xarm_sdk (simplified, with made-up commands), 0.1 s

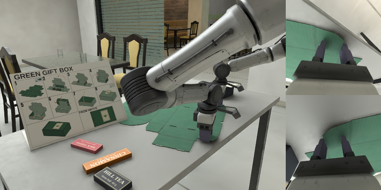R 549 -115 24, -3 5 -100, -60 79 5, 43. L 344 151 22, 3 -4 -100, -61 79 -5, 43. Base. Camera -226 707 458, 84 -43 -33, -46 -89 -3
right.set_servo_cartesian([548.7, -115.4, 24.0, 176.9, 0.2, -142.8])
right.set_gripper_position(386)
left.set_servo_cartesian([344.1, 151.1, 21.5, -177.0, -0.2, -142.6])
left.set_gripper_position(388)
base.move(0.0, 0.0, 0.0)

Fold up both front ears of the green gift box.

right.set_servo_cartesian([521.5, -118.8, 23.1, 175.9, 0.2, -145.2])
right.set_gripper_position(380)
left.set_servo_cartesian([334.9, 149.5, 23.4, -175.8, -0.2, -145.1])
left.set_gripper_position(381)
